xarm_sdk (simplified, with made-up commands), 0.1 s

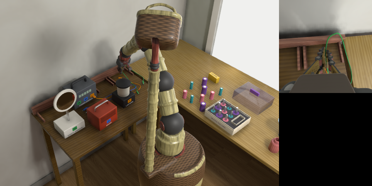R 792 -165 843, 46 -12 -88, 1 -99 14, 1. Base. Camera -783 827 2221, 61 -45 -65, -58 -81 2
arm.set_servo_cartesian([792.0, -165.4, 842.5, 170.7, -27.0, 5.0])
arm.set_gripper_position(6)
base.move(0.0, 0.0, 0.0)

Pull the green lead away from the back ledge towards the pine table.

arm.set_servo_cartesian([781.3, -164.2, 869.0, 164.5, -25.5, 6.2])
arm.set_gripper_position(0)
base.move(0.1, -0.2, 0.0)
